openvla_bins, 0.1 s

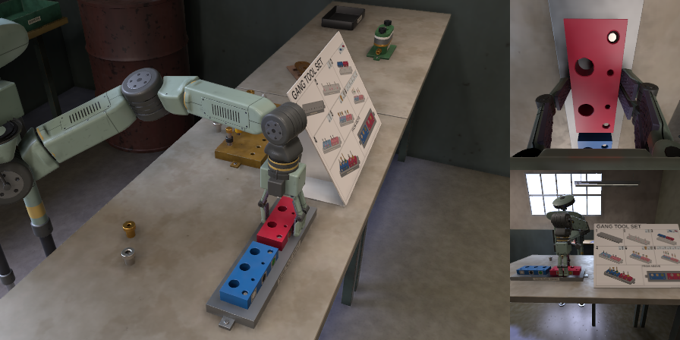R 60 112 1124, 1 83 56, 91 22 -35, 69. Base. Camera 767, -1 -83 -56

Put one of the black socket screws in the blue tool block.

128 128 128 128 128 128 153 128 128 128
